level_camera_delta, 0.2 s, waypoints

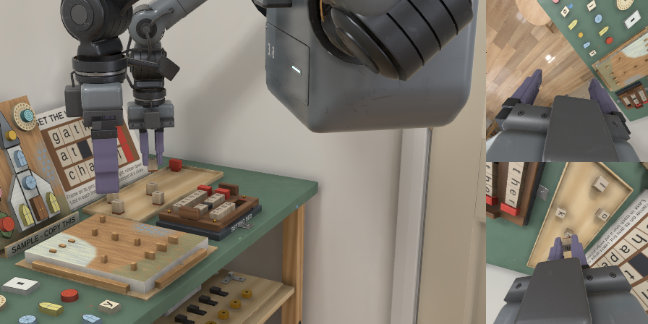R -195 493 1564, 0 100 0, -98 0 -19, 19. L -180 319 956, 0 100 0, -19 0 98, 94. Base. Camera 587, 0 31 95, 100 0 0

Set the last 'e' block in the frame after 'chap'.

R531500482499452500481 B500500500
